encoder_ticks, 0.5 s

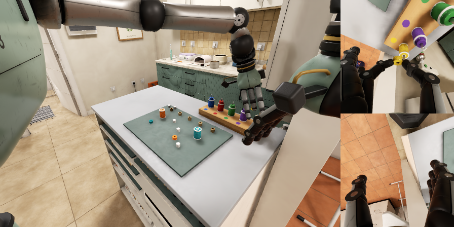R joints 122 40 -119 123 -71 16 80, 446 -191 244, 0 0 -100, 0 100 0, 126, tips 0 -75 145, 23 74 147, 0 74 147, -23 74 147. L joints 84 17 -91 51 -64 2 -13, 735 92 138, 23 -26 -94, 74 67 -1, 15, tips 0 18 145, 23 -80 144, 0 -14 146, -23 -79 145. Torso joints 864. Base. Camera 211 -253 422, 36 79 -49, 90 -44 -5
3432,2502,696,3452,1243,2226,2959,126,0,-75,145,23,74,147,0,74,147,-23,74,147,3004,2237,1009,2632,1318,2075,1896,15,0,18,145,23,-80,144,0,-14,146,-23,-79,145,864,0,0,2048

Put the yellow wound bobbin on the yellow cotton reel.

3432,2503,696,3453,1243,2226,2960,126,0,-75,145,23,74,147,0,74,147,-23,74,147,3015,2109,965,2387,1331,2153,1840,1,0,10,142,23,-78,145,0,-2,141,-23,-77,145,864,0,0,2048
